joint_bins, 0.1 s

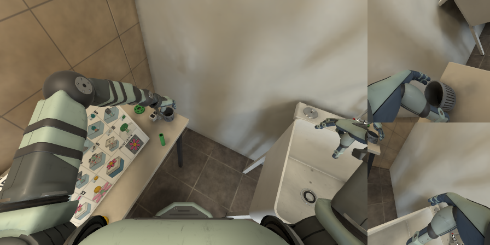R joints 144 11 -75 128 -66 -3 -47, 342 -446 259, 0 0 -100, 100 0 0, 81, tips 13 -11 103, 20 89 104, 5 90 105, -8 34 56. L joints 102 9 23 73 -4 -5 -53, 606 80 52, 2 2 -100, -71 70 0, 76, tips 13 5 104, 20 -83 105, 5 -84 105, -8 -34 56. Torso joints 781. Base. Head 0 57. Camera 125 -2 701, 54 0 -84, 0 -100 0

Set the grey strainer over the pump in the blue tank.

128 128 128 128 128 128 128 255 128 128 128 128 128 128 128 128 128 128 128 128 128 128 128 128 128 128 128 239 128 128 128 128 128 128 128 128 128 128 128 128 128 128 128 128 128 128
